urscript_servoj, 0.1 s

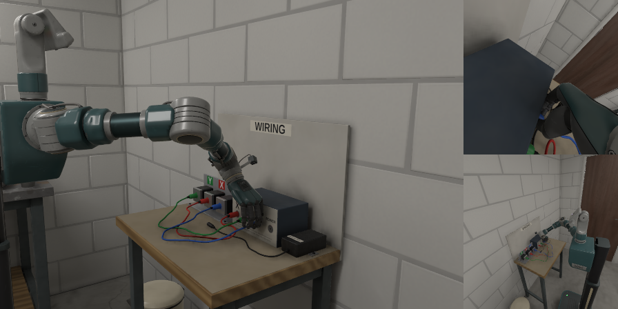R joints 101 52 -124 92 -115 87 -37, 559 -374 59, 13 -1 -99, -9 -100 0, 11, tips 15 33 125, 19 59 126, 6 58 126, -13 54 121, -28 55 110. Torso joints 719. Base. Camera -241 -1167 459, 66 74 -16, 75 -66 1
servoj([1.7599, 0.8995, -2.1690, 1.6066, -2.0015, 1.5215, -0.6498])
rq_move(226)
set_thumb([0.015, 0.033, 0.125])
set_index([0.019, 0.059, 0.126])
set_middle([0.006, 0.058, 0.126])
set_ring([-0.013, 0.054, 0.121])
set_little([-0.028, 0.055, 0.110])
set_torso([0.719])
set_base([0.000, 0.000, 0.0000])

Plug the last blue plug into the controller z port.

servoj([1.7823, 0.9191, -2.1673, 1.6372, -1.9973, 1.5456, -0.6529])
rq_move(182)
set_thumb([0.014, 0.024, 0.124])
set_index([0.021, 0.070, 0.124])
set_middle([0.004, 0.069, 0.125])
set_ring([-0.013, 0.070, 0.121])
set_little([-0.027, 0.071, 0.109])
